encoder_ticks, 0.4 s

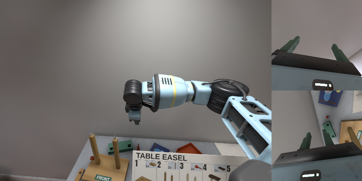R joints 106 39 -94 102 72 -92 4, 524 -229 263, 29 -23 -93, -80 48 -37, 40. L joints 113 25 -31 58 43 -59 26, 700 308 776, 99 -16 -2, 14 93 -33, 110. Torso joints 502. Base. Camera 118 -37 656, 81 -36 -46, -41 -91 0
3254,2495,976,3205,2864,1002,2091,40,3331,2329,1694,2706,2532,1376,2339,110,502,0,0,2048

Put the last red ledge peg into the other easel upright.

3165,2412,888,3079,2849,1061,1797,40,3329,2329,1694,2706,2532,1377,2339,110,503,0,0,2048
